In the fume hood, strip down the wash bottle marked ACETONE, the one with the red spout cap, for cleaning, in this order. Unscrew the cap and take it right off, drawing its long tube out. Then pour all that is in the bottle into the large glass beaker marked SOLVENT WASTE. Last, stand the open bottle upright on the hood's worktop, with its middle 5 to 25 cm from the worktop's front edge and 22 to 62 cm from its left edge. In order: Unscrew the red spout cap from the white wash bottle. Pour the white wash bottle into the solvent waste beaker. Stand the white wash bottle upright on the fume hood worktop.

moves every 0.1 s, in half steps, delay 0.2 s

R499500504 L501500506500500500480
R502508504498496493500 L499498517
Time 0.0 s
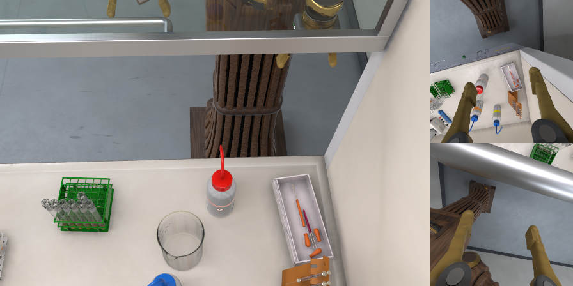C561 R467687432499600502400499495100e423654493 L558708417501600500600499504100e600633483

R503524500491488482500 L499498536
R510546498483478467500 L498498556498510499500
R518562494474466453500e443592487 L495500569497524497500
R529570490468460445500e436614489 L491502568497550495500
R543568486462458440500 L488504558495576493500
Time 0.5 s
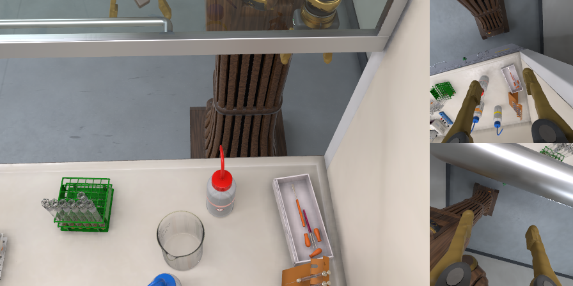C561 R468691431508600498401508488100e420658494 L558708422501600500600499502080e601632485

R559562476459458437500 L487506544495600491500
R574552470456460437500 L486506533493618486500
R588548456452462439500 L484504523493628484500e519528446
R598544438447468438500 L481502513493634484500
R600550411444478443500 L480498502491634482500
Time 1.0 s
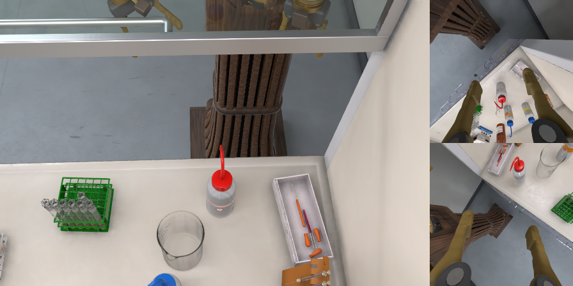C561 R478704427548586483418537457100e407681497 L556709431505600494586493450080e605630489

R597556386441492449500 L480496493493634481500
R586566369438506456500 L478494489489632478500
R573574363434518466500 L476490485491632477500
R557566378429524472500 L473488483489630475500e507536438
R550546406423522477500 L473484483488626474500e507536441
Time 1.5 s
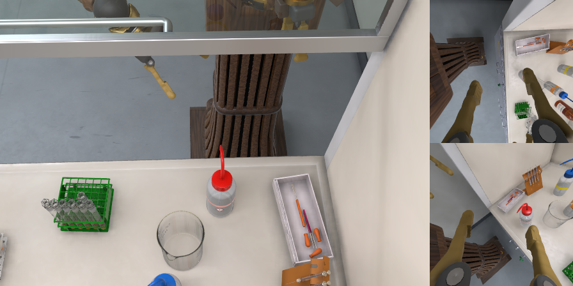C561 R496714408576554464438542434100e406689493 L552709430508598483515482403080e609633484

R533524439422520487500 L473482483486622473500e506536445
R511510462429518501500 L473480483485618472500e505534450
R489504478443518512500 L473478483485610472500
R477502486458518517500 L474480484485596474500
R477502494473514517500 L481482489488572480500
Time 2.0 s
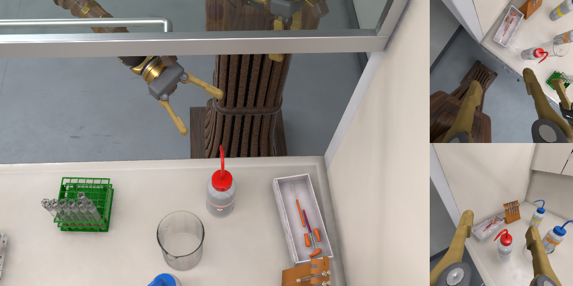C561 R502722391574522436433516428100e410690483 L547706426505595469437479425080e611636478

R483500499 L488488495492544488500
hold
R498498506
L499498504
hold
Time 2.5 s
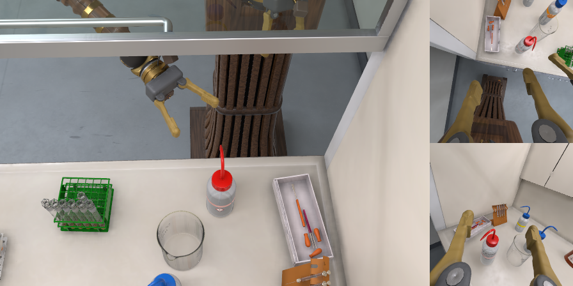C561 R499723389568517428427500431100e412684482 L544704424502592462412484456080e612638476

hold
hold
hold
R501494508 L498498509
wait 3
R502496510
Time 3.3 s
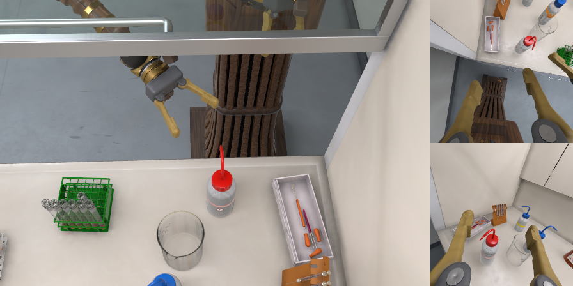C561 R499723389567517428427500432100e412684482 L544704424502592462412484456080e612638476

hold
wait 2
R499500507e509518474 L499502504
R501510506e510524472 L499510504e496532473
R501522506e510538472 L499524504e496546473
R502538507e513548472 L499540504e496562473
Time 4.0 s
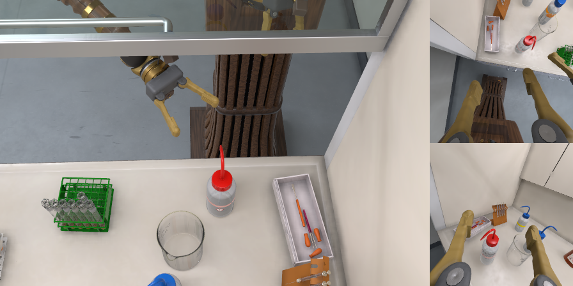C561 R499723389567517428427500432100e412684482 L544704424502592462412484456080e612638477

R502550507e513560472 L500554503e496572473
R501564508e513570469 L500566503e495578472
R501566508e513572469 L499568504e495578472
R501564508e511570471 L499566504e495576475
R502560507e513566472 L499562504e495576475
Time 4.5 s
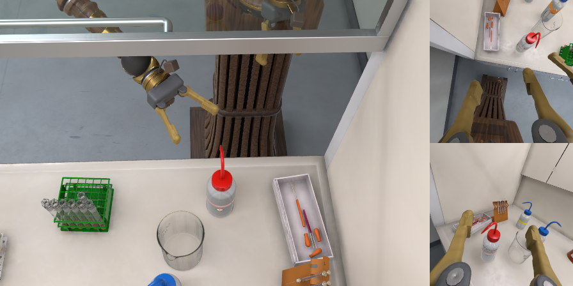C561 R499732389567517428427500432100e411692482 L544713424502592462412484456080e612645476

R502558507e513564472 L499560504e495576478
R501556506e513566472 L499558504e496578476
R501558506e513566472 L499560504e496578476
R501554506e512564473 L499556504e496576476
R502556507e512564473 L499558504e496574476
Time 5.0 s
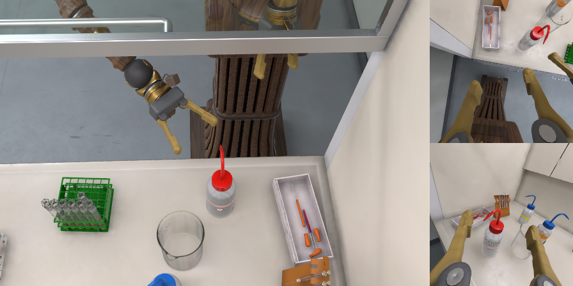C561 R499744389567517428427500432100e411704482 L544725424502592462412484456080e612657476

R502552507e512560473 L499554504e495572478
R502552507e512560473 L499554504e495572478
R502552507e512560473 L499554504e495574478
R502554507e512562473 L499556504e495576478
R502554507e512564476 L500558503e495576478
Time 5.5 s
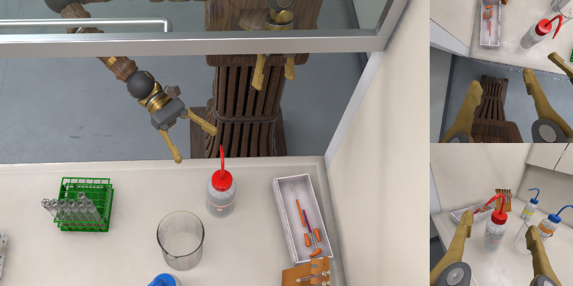C561 R499756389567517428427500432100e412715482 L544736424502592462412484456080e612668476

R501556506e512564476 L500558503e495576478
R501556506e510566475 L500558503e496576476
R501552506e512562476 L499554504e497574479
R501544506e511558478 L499546504e498574480
R501530506e512546479 L499532504e498562480
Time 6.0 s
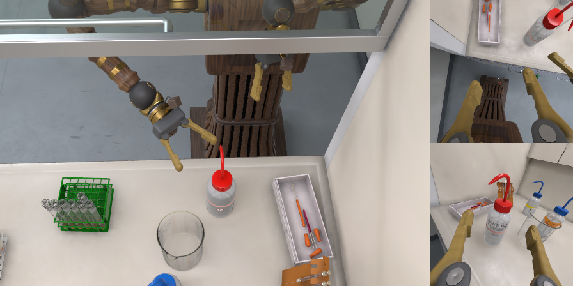C561 R499767389567517428427500432100e412726481 L544747424502592462412484456080e612679476

R501516508 L499518504
hold
hold
hold
R503500503
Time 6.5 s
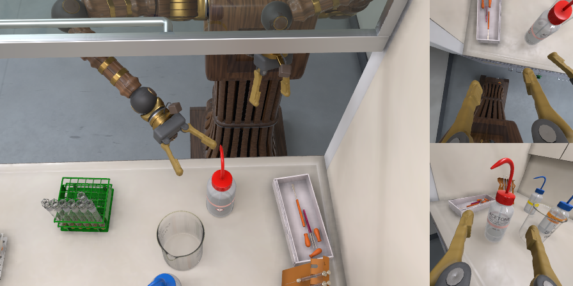C561 R499772389567517428427500432100e412734482 L544752424502592462412484456080e612687476

R515504489500502500500
R530508470
R550514446
R567516428500502500500
R575518422
R575516425
